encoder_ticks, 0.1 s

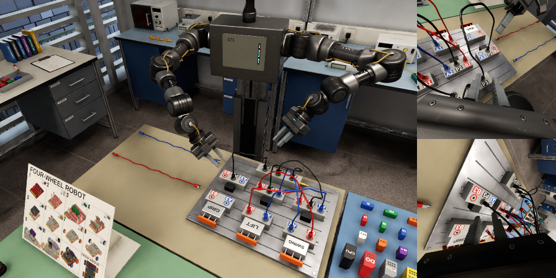R joints 88 7 -106 60 -39 29 -62, 634 54 140, -3 65 -76, -61 59 53, 24. L joints 99 68 -113 127 -31 -9 -90, 498 260 197, 45 -55 -70, -78 -63 0, 24. Torso joints 814. Base. Camera 1432 354 940, -72 -31 -62, -37 93 -4
3051,2124,839,2734,1603,2379,1344,24,3176,2823,767,3495,1693,1946,1030,24,814,0,0,2048

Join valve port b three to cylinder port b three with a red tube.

3045,2152,900,2739,1517,2348,1537,24,3284,2804,780,3470,1621,2067,1056,24,813,0,0,2048
